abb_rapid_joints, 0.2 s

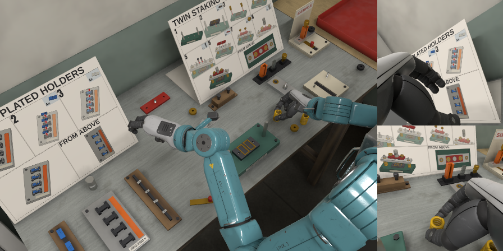R joints 9 12 -47 114 -28 -79 103, 429 -62 56, 38 40 -83, 72 -69 0, 6, tips 15 32 124, 15 63 125, 6 44 69. L joints 16 24 -13 113 -20 -65 59, 563 331 171, 54 10 -84, -70 -51 -50, 49, tips 15 -15 124, 21 -79 125, 4 -79 125. Torso joints 351. Base. Camera 29 614 1006, 46 -37 -81, -64 -77 -2
T_ROB_R: MoveAbsJ [8.9,12.5,-46.7,114.3,-28.2,-79.5,103.4], vmax, fine, tool0;
T_ROB_R: g_MoveTo 6.3;
T_ROB_R: Set_thumb [15.4,32.2,124.1];
T_ROB_R: Set_index [15.2,63.1,124.8];
T_ROB_R: Set_middle [6.4,44.0,69.1];
T_ROB_L: MoveAbsJ [15.6,24.3,-12.6,112.7,-19.6,-65.1,59.5], vmax, fine, tool0;
T_ROB_L: g_MoveTo 49.4;
T_ROB_L: Set_thumb [14.9,-14.8,124.3];
T_ROB_L: Set_index [20.7,-79.5,125.5];
T_ROB_L: Set_middle [4.5,-79.0,125.3];
Set_torso [351.3];
Set_base [0.0,0.0,0.0];

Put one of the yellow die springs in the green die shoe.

T_ROB_R: MoveAbsJ [14.1,11.8,-50.0,120.1,-24.1,-87.6,99.2], vmax, fine, tool0;
T_ROB_R: g_MoveTo 0.0;
T_ROB_R: Set_thumb [16.4,46.0,120.1];
T_ROB_R: Set_index [16.8,50.5,121.1];
T_ROB_R: Set_middle [6.4,44.0,66.9];
T_ROB_L: MoveAbsJ [15.7,24.3,-12.6,112.7,-19.6,-65.1,59.5], vmax, fine, tool0;
T_ROB_L: g_MoveTo 49.9;
T_ROB_L: Set_thumb [15.0,-14.5,124.3];
T_ROB_L: Set_index [20.7,-79.7,125.5];
T_ROB_L: Set_middle [4.5,-79.1,125.3];
Set_base [0.1,-0.1,0.0];
